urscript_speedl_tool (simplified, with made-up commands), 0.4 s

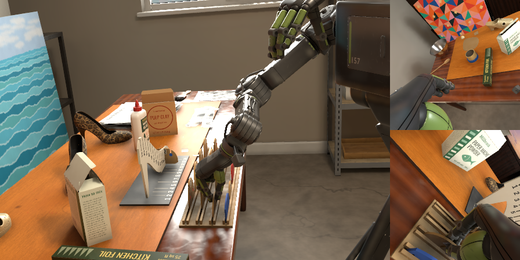R 4 560 1131, 5 98 20, -99 2 13, 1, tips 15 37 125, 24 52 126, 6 53 126, -10 40 66, -22 39 59. L 193 142 900, 0 100 0, 92 0 38, 96, tips 15 12 123, 21 -106 124, 4 -106 125, -13 -107 122, -28 -104 102. Base. Camera 625, -3 31 95, 100 8 0

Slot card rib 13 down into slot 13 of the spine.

right: speedl(in_tool([-0.116, 0.038, -0.167, -0.04, 0.00, -0.19]), a=5)
right: rq_move(255)
right: set_thumb([0.005, 0.021, -0.007])
right: set_index([-0.002, -0.003, -0.002])
right: set_middle([0.000, -0.011, -0.006])
right: set_ring([0.000, -0.001, -0.011])
right: set_little([0.002, 0.003, -0.009])
left: speedl(in_tool([-0.001, 0.000, 0.000, 0.00, 0.00, 0.00]), a=5)
left: rq_move(0)
left: set_thumb([0.000, 0.000, 0.000])
left: set_index([0.000, 0.000, 0.000])
left: set_middle([0.000, 0.000, 0.000])
left: set_ring([0.000, 0.000, 0.000])
left: set_little([0.000, 0.000, 0.000])
set_base([0.000, 0.000, 0.000])
